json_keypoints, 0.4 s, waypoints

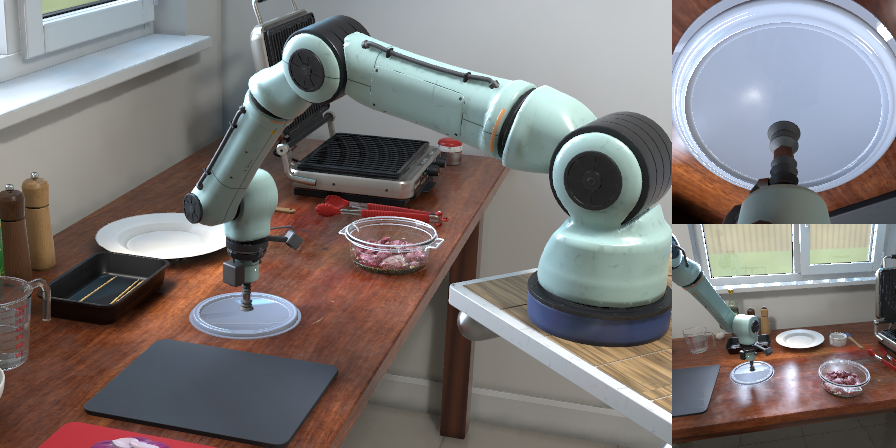R 453 -692 774, 0 -2 -100, -37 93 -2, 0. Camera 1138 898 1509, -45 -84 -32, -89 46 2
{"arm": {"points": [453.0, -689.3, 893.6, 457.2, -701.3, 773.8, 449.8, -682.7, 773.4]}}

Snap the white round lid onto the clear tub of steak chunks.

{"arm": {"points": [454.1, -691.6, 886.7, 456.9, -700.7, 766.6, 449.6, -682.1, 766.7]}}
